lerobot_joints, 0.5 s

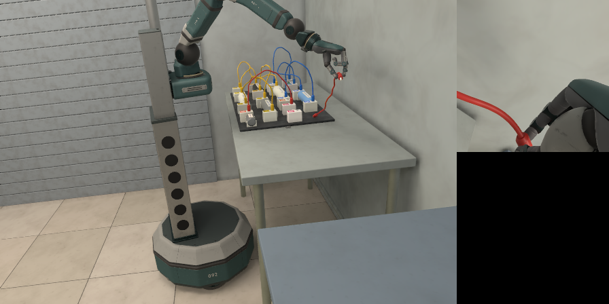R joints 48 35 89 0 -23, 533 -533 1089, 6 -41 -91, 84 -48 27, 2, tips 15 35 124, 16 60 125, 6 45 63. Torso joints 686. Base. Camera -125 -1699 1371, 17 90 -39, 97 -23 -10
{"j1.pos": 48.5, "j2.pos": 35.5, "j3.pos": 89.2, "j4.pos": -0.5, "j5.pos": -22.7, "grip.pos": 2, "thumb_x.pos": 15.0, "thumb_y.pos": 35.4, "thumb_z.pos": 123.8, "index_x.pos": 15.6, "index_y.pos": 59.8, "index_z.pos": 125.0, "middle_x.pos": 6.4, "middle_y.pos": 44.6, "middle_z.pos": 63.1, "t1.pos": 685.5, "forward.pos": 0.0, "left.pos": 0.0, "turn_left.pos": 0.0}

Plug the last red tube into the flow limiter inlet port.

{"j1.pos": 60.8, "j2.pos": 32.9, "j3.pos": 87.2, "j4.pos": 4.1, "j5.pos": 1.7, "grip.pos": 0, "thumb_x.pos": 15.9, "thumb_y.pos": 43.2, "thumb_z.pos": 121.9, "index_x.pos": 16.6, "index_y.pos": 51.8, "index_z.pos": 122.2, "middle_x.pos": 6.4, "middle_y.pos": 45.7, "middle_z.pos": 62.1, "t1.pos": 685.5, "forward.pos": 0.0, "left.pos": 0.0, "turn_left.pos": 0.0}
